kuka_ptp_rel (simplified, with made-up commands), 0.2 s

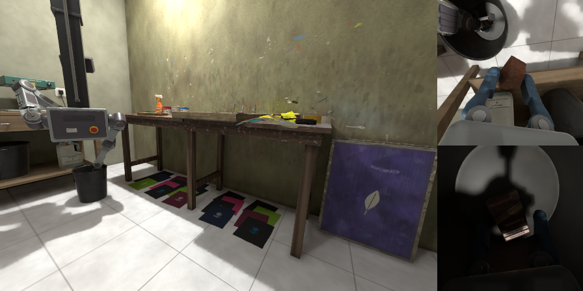R joints 44 -15 24 37 17 0 41, 258 -16 63, 6 16 -98, 76 63 15, 66. L joints 145 18 43 137 38 -21 16, 269 136 495, 0 0 -100, 1 100 0, 31. Torso joints 10. Base. Camera -1458 -119 770, 81 -56 -20, -56 -83 3

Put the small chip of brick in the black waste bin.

R: PTP_REL {A1 9.22, A2 1.41, A3 2.97, A4 15.21, A5 3.87, A6 5.44, A7 3.22}
L: PTP_REL {A1 0.03, A2 0.05, A3 -0.03, A4 0.07, A5 0.01, A6 0.02, A7 -0.01}
L: GRIP(0.2)
